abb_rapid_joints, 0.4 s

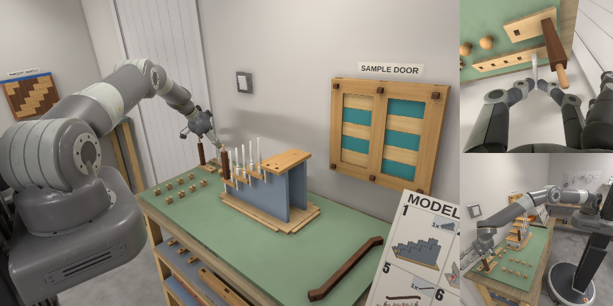R joints -53 77 3 40 -51 56 -23, 646 613 131, 51 2 -86, 11 99 9, 2, tips 0 -15 176, 30 121 160, 0 11 178, -30 121 160. Torso joints 881. Base. Camera 93 -557 647, 43 81 -41, 86 -50 -11
MoveAbsJ [-52.7,77.0,2.9,40.4,-50.9,56.1,-23.3], vmax, fine, tool0;
g_MoveTo 2.3;
Set_thumb [0.0,-15.0,175.7];
Set_index [30.3,120.9,159.9];
Set_middle [0.0,10.6,177.9];
Set_ring [-30.3,120.9,159.9];
Set_torso [881.4];
Set_base [0.0,0.0,0.0];

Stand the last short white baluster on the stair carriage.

MoveAbsJ [-52.7,76.4,2.9,41.0,-50.9,55.9,-23.2], vmax, fine, tool0;
g_MoveTo 0.0;
Set_thumb [0.0,-3.8,170.5];
Set_index [30.3,108.1,169.1];
Set_middle [0.0,-7.6,169.8];
Set_ring [-30.3,108.1,169.1];
